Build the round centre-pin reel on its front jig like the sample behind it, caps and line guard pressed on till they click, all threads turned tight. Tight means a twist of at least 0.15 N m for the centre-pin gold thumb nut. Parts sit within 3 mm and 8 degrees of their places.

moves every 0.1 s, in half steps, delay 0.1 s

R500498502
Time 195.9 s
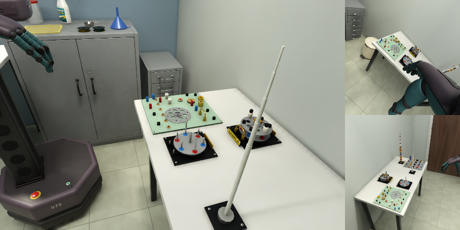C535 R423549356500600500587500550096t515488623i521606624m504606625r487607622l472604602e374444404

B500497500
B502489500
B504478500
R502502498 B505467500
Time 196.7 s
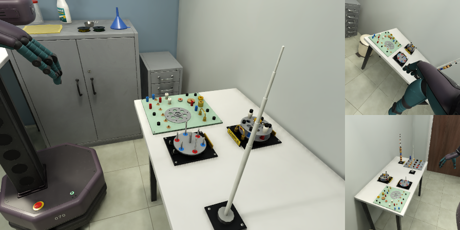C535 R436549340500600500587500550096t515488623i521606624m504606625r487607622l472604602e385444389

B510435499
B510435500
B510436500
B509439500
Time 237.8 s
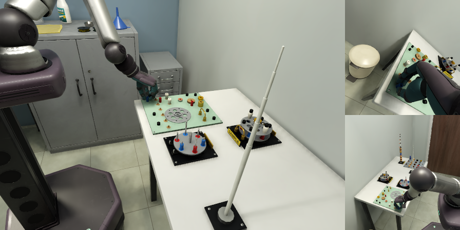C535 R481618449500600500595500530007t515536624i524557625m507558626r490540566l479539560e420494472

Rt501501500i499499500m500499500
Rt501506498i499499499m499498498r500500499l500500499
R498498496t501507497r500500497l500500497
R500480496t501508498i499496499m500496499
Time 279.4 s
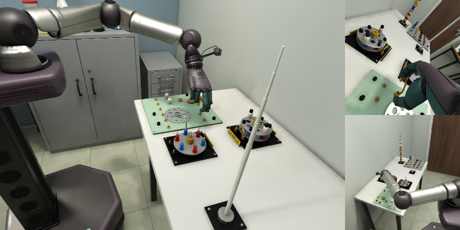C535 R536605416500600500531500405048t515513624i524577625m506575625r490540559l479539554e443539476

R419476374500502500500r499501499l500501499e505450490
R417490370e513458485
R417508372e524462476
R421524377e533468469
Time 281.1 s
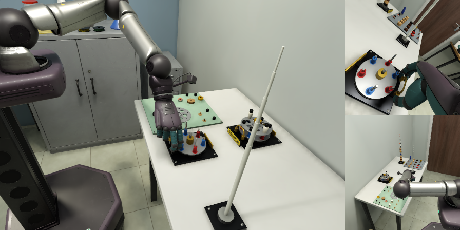C535 R509615375500600500530500405047t515514624i524578625m506574625r490542558l478541552e452531468

R496510496
R498514498
R498514498
R498498498
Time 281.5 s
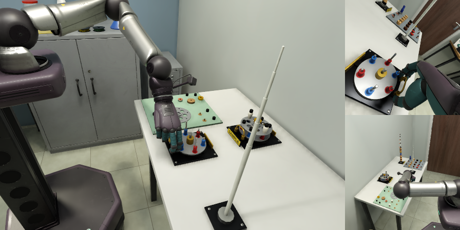C535 R509616375500600500529500404047t515514624i524577625m506574625r490542557l478541552e452532468

hold
hold
Rt500507500
hold
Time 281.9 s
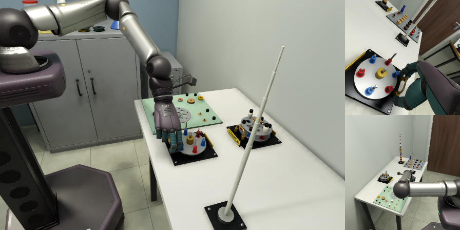C535 R509616375500600500529500404047t515514624i524577625m506574625r490542557l478541552e452531468

hold
R500500500
R502500502
R500502502
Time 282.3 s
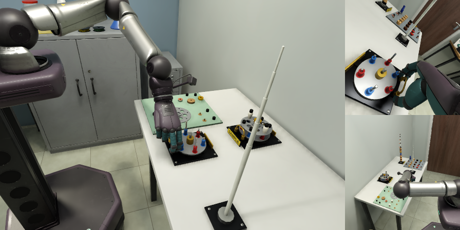C535 R509616374500600500529500404047t515514624i524577625m506574625r490542557l478541552e452531468

R498502502
R496502500
R494502497
R496502496
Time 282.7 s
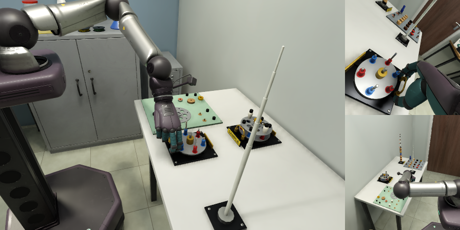C535 R509616375500600500529500404047t514514624i524577625m506574625r490542557l478541552e452532468

R498502496
R500502496
R502500498
R502500498
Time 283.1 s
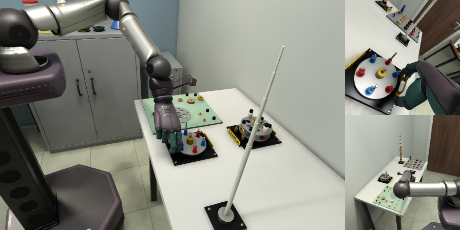C535 R509617375500600500529500404047t515514624i524577625m506574625r490542557l478541552e452532468

R502500500
R500502500
R498502500
Rt502508499i498495500m501498500
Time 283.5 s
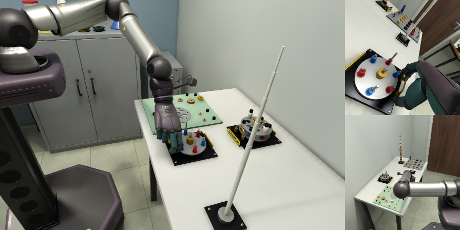C535 R509617375500600500529500404047t514514624i524577625m506574625r490542557l478541552e452532468

hold
hold
Rt501505500i499496500
Rt500502500i500498500m500499500
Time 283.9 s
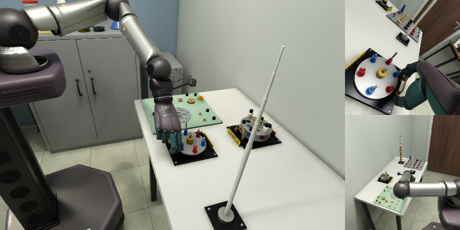C535 R509617375500600500529500404047t515514624i524578626m506574625r490542557l478541552e452532468

Rt500499500i500501500m500501500
Rt500497500i500503500m500503500
Rt500496500i500504500m500505500
hold
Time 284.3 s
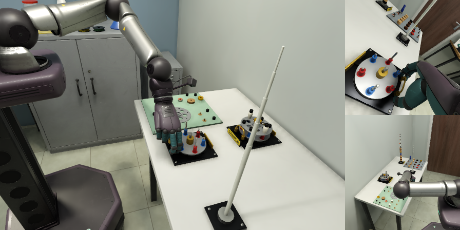C535 R509617375500600500529500404052t514512624i524580626m506576626r490542557l478541552e452532468

Rt500499500m500503500
Rt500501500m500504500r500499504l500499503
R498496498
R498482498
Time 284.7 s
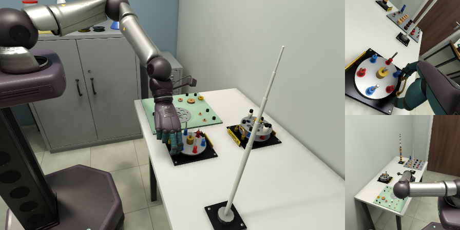C535 R509617375500600500529500404056t514510624i524582626m506580626r490542558l478541553e452532468

R498464498r500500502l501498503
R498442498r500500502l501498503
R498430500500498500500t500505500i500495500m500495500r500499505l501500504e488466503
R498442500500486500500e488450499
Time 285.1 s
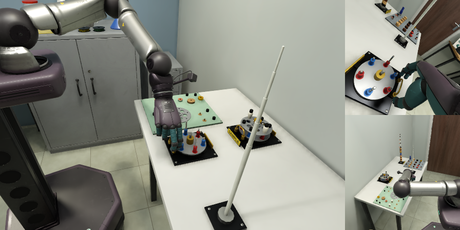C535 R509613375500600500529500404057t514511624i524582626m506582626r490541562l479538557e451529468

R500464500502472500500t500505500i500495500m500495500e497436484
R500486498502460500500t500504500i500494500m500494500
R500496498500454500500t500504500i500494500m500495500
R498498498500452500500t500504500i500494500m500494500
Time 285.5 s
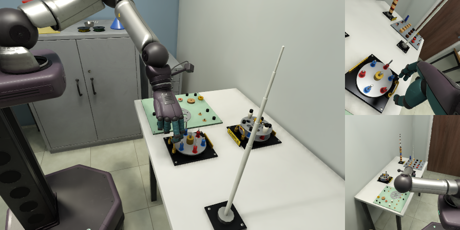C535 R509606375500600501542501409043t515517624i524575626m506575626r490540566l479539559e450520466

R498498500500450500500t500504500i500493500m500494500e514380415
R498498498500450500500t500504500i500493500m500494500e513406425
R496498498498450500500t500504500i500493500m500494500
R498498498498450500500t500505500i500493500m500494500
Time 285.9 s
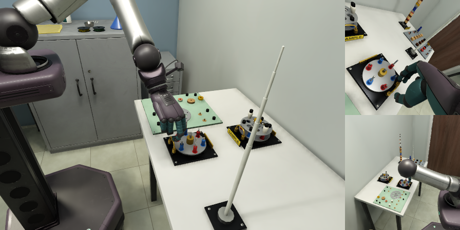C535 R509606375500600501564501424030t515522624i524566626m506567626r490540566l479539559e453503455

R498498498498450500500t500505500i500493500m500494500
R500498498500450498500t500505500i500493500m500494500
R502498498500448498500t500505500i500493500m500494500
R502498498500448498500t500505500i500493500m500494500
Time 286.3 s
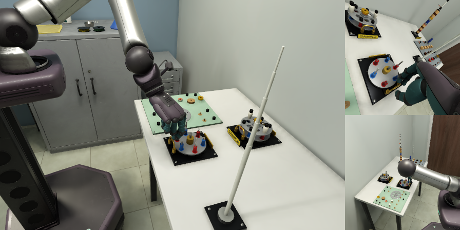C535 R509606375499600500580501440018t515527625i524559626m506561626r490540566l479539559e455504454

R502498500500448498500t500505500i499493499m500494500
R500498500500450498500t500506500m500494500
R498498500500450500500t500506500m500495499
R498498498500450500500t500506500
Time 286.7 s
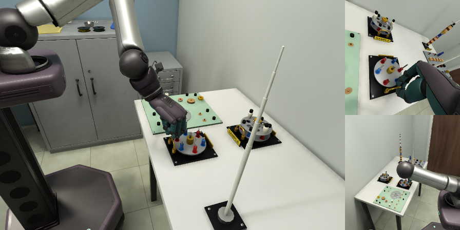C535 R510606375500600500595500467003t515534625i523550625m506553626r490540566l479539559e458509452

R498498498500450500500t500506500
R498500500500450500500t500506500
R498500500500450500500t500502499
R498500500500450500500t501509497i499496499m500496499r500500499l500500499
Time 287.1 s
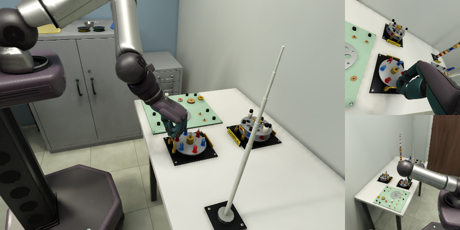C535 R510606375500600500600500494000t515540625i523550625m506551625r490540566l479539559e463511448

R500498500502452498500t502516493i498492497m499492496r500500497l500500497e527514462
R500498498502452498500t502516494l501500497
R500500498502456500500t501507498i499497499m500498499r500500497
R500504500500468500500t500502499i500499499m501500500r500500497l501501498
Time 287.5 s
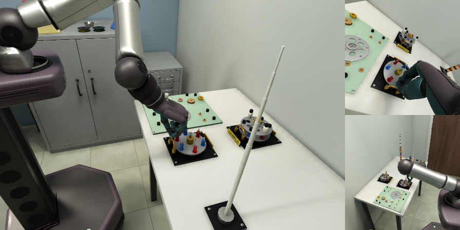C535 R510606375500600500599500517000t515543624i523549625m505548624r490540564l479539557e467513442

R498510500t500502499l500500498
R498514500r500501498l500500498
R496518500l500500499
R496522498
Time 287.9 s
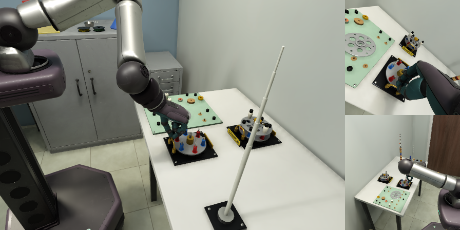C535 R510607375500600500595500531000t515541624i524550625m507550625r490541561l479540554e469514439

R496526500
R494530497
R492534497l500500501
R492532497t501507498i499497499m500499500
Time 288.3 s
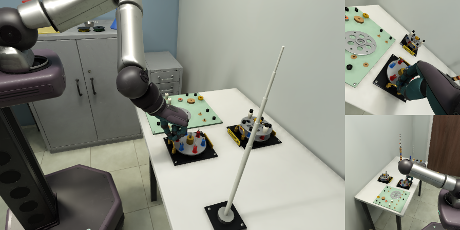C535 R510610375501600500595499531000t515541624i524550625m506548623r490541560l479540554e470516438

R490530497t501515495i498493498m499495500
R490530497i497492497m499494499r500501499l500501499
Rt501509497i498495498m500497501
Rt501506498i499497499m500498502
Rr500500501l501499501
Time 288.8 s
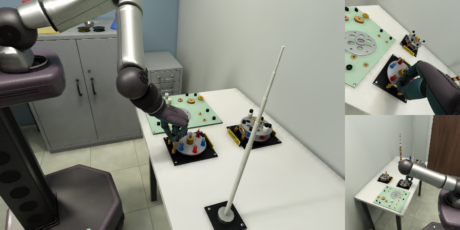C535 R510610375502600500595499531000t515541624i523549625m506548622r490542560l478541554e470516438

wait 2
R492510495e502510500
R494490497e496498504
R496468498e489480507
R496448502502498502500i499498499m500499501r500499501l500500501e485468509
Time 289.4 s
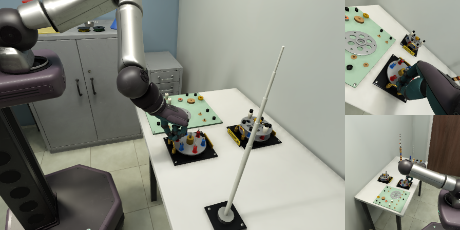C535 R510610375500600500595500531000t515541624i523549625m506548624r490542561l479540555e470516438

R500428522504490502500t501508498i499497499m500498499e477454516
R504424549506478503500t501509497i499496498r499500500l500501500e470452521
R506442567508470505500t501510497m500497498r500501499e472462524
R508466569508468505500t501511496i499495498m500496498r500501498l500500499
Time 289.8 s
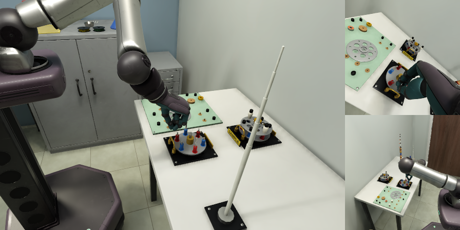C535 R510601378499600501594500535000t515542624i523549625m506548625r490541561l478540556e467511440

R506486551506476505500t501512496l500500499
Rt501512495i498494497m499495497l500500498
Rt500505498i499497499m499499499r500501497l501501498
Rt500502499i499499499m499500500r500501498
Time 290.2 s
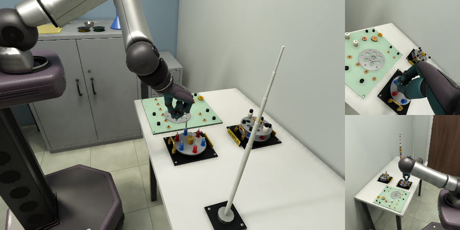C535 R511597387496600504588501548000t516543624i524550625m506548624r490542559l478541554e464508443

Rr499500500
Rt500502499r500499502l500499501
hold
Rt500496501i501507502m500497497
Rt500483503i501522504m499490485r500500501l500500501
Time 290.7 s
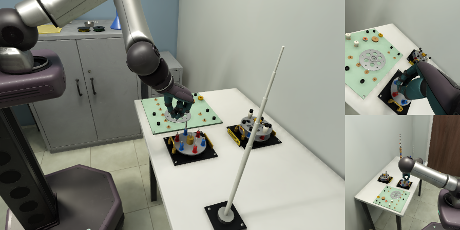C535 R511597387496600504588501548000t515542624i524550625m505549625r490542559l478541553e464507443

Rt499465503i498538503m500489466r500500502l501500502
Rt498460500i494543498m501497458l500500503
Rt500463496i493532495m501503470r500500502l500500503
Ri493518495m501504487r500500502l500500503
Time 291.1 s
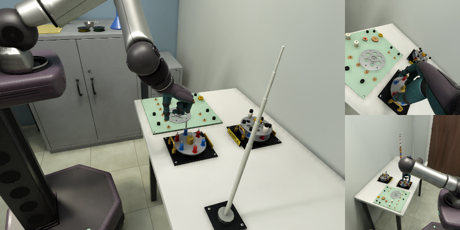C535 R511597387496600504588501548026t515517627i524580629m505537598r490541561l479540555e464507443

Rm500502497r500500502
Rm500502497r500500502
Rr500500502l500499501
hold
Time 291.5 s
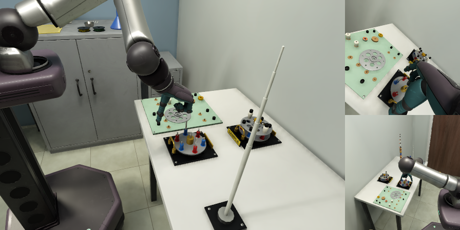C535 R511597387496600504588501548071t515488623i515605624m506543575r490541564l478540559e464508443

Rr500499501
Rr500499501l501500500
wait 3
R502502522502496500500t500510502i500490502
R506508547502492502500t500516500i500482498
R511518581504482502500t500516497i500484496
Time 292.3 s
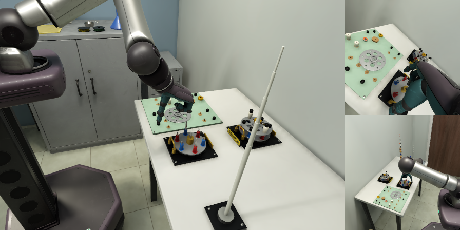C535 R511597388496600504587501548068t515490623i515603624m506543575r490540566l479539559e464507443

R515528608506472505500t500512492i500487487e480512542
R517540624510464505500t501512485i501489485e486524541
R519550630511458507500i500496492e493534536
R517560624511454507500t500505492i500497495e502542524
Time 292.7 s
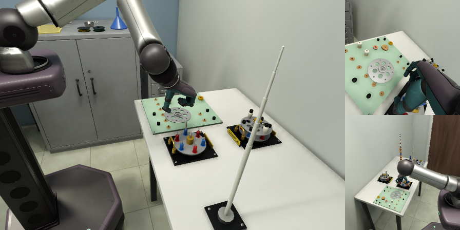C535 R513601402494600506581502559036t516510616i516580613m506543575r490540566l479539559e461509448

R517566608511454507500t499502498i499499500e511548513
R511566579509462507500t499505500i500495499m500500498r500500498l500500499e518550504
R508560551508472505500t500501500i500499500m500500499r499500500l500499500
R502542524506484503500t501505499i501495498m500500498r500500498l500500499
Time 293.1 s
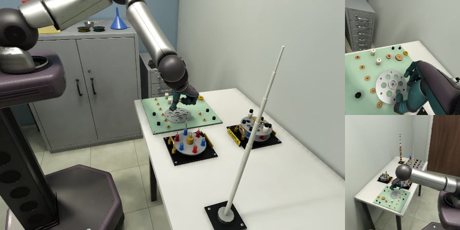C535 R516611420487599510564501577029t515516609i516577609m506543574r490540565l479539559e462516451

Rt501510496i502490495m501500497r500500497l500500497
Rt500498498i500502499m500500501r500500501l500500501
hold
R500500500r500500502l500500502
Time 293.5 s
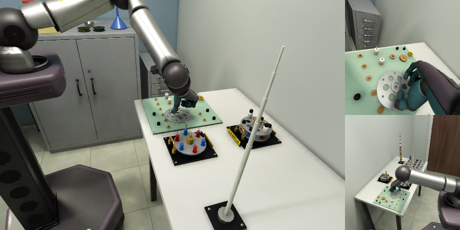C535 R516616423485598511559500581022t516521606i517572607m506543573r490540564l479539558e464519451

Rm500500501r500500501
hold
R496506502
R493514505
R491526507
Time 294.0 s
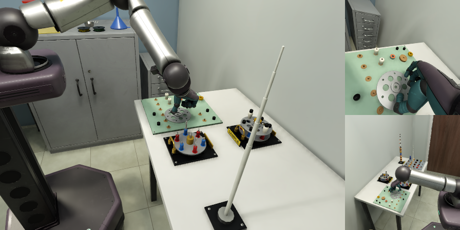C535 R516616423485598511559500581029t516517607i516577608m506543574r490540566l478539559e464519450

R493534505
R494542503
R498544500498500500500e508534501
R498534500
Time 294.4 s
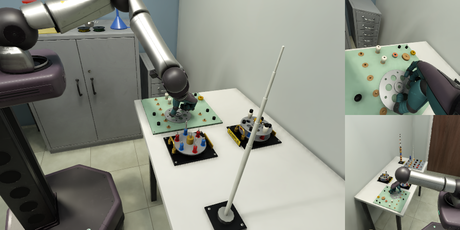C535 R516620424485598511559500581029t516517607i516577608m506543574r490540566l478539559e465522451

hold
hold
Rt500505500i500495500
hold
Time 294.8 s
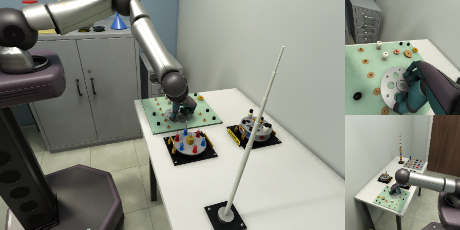C535 R516624424485598510559500581029t516517607i516577607m506543574r490540566l478539559e465525451

hold
Rt500504500i501495500
hold
Ri500501500
Rt499501499i500498499
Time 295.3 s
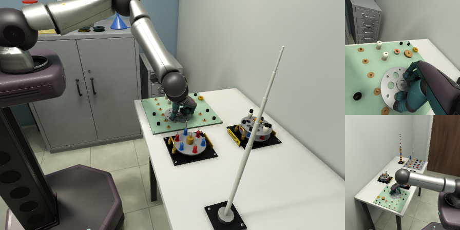C535 R515625424485598510559501581023t517520606i517571607m506543574r490540566l478539559e465525451

Rt499503500i500496499m500500497r500500498l501500498
R498492500r500500497
R498472500t499503500m500500497r500500497l501500497
R501440494502498498500m500500497r500500497
R501404486502494498500t500505498i501494498m500500497l500501498e486446497
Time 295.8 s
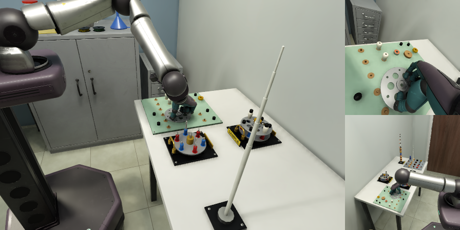C535 R515624425485598510559501581022t517520607i517571608m506543571r490540563l479539557e465524451

R505384466502488500500m500500497r500500497l500501498e493444483
R511384439500480500500t500506498i501493498m500500497l500501498e507454462
R518398409500476500500m500500497r500500497l500501498e528470436
R524418384500472500500t500507497i501492497m500500497r500501497l500501498e544492416
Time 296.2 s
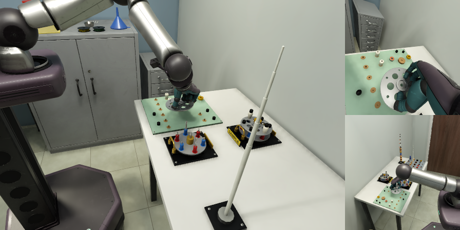C535 R517607419485598509553500585022t517520607i517571608m506544567r490540560l479540554e463516449

R528440368500470502500t501508498i502491497m500500497l500501498
R528460360500468502500t501508497m500501498l500501498
R527480358500468502500r500501499
R526496360500466500500i501490496m500501499e547524360
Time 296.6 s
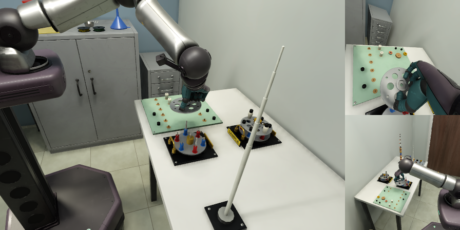C535 R521597399484598507539500592022t517521607i517571608m506544564r490541557l478542552e471515435

R523514380500470500500r499501499
R516528413500474500500
R508532451
R502524478500490498500r500501499
